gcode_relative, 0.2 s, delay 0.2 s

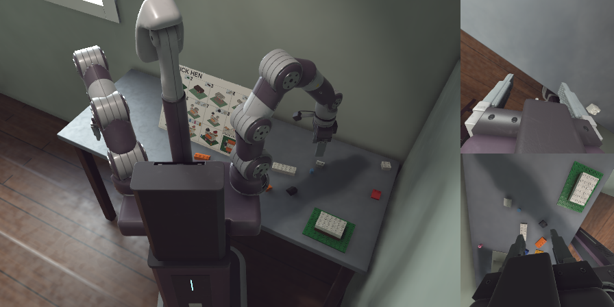R 203 -435 242, -1 -2 -100, -100 2 1, 53. L 393 359 100, 0 0 -100, 0 -100 0, 94. Base. Camera -713 -119 1252, 66 -1 -75, -1 -100 0

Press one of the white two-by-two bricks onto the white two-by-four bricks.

T1 G91 G1 X18.1 Y43.3 Z0.3 A0.5 B-0.3 C5.3 S53.4
T2 G91 G1 X0.2 Y0.3 Z-0.2
